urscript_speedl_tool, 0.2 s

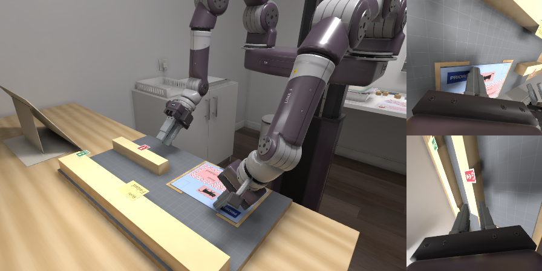R -124 341 709, -48 67 -57, 44 75 50, 24. L 49 402 472, -45 84 31, -63 -54 55, 0. Base. Camera 438, 1 42 91, 100 -2 0

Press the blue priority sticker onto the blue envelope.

speedl(in_tool([0.163, 0.028, 0.010, 0.00, 0.00, 0.03]), a=5) # right
rq_move(189) # right
speedl(in_tool([0.008, -0.006, -0.055, 0.00, 0.00, 0.00]), a=5) # left
rq_move(255) # left
set_base([0.000, 0.000, 0.00])
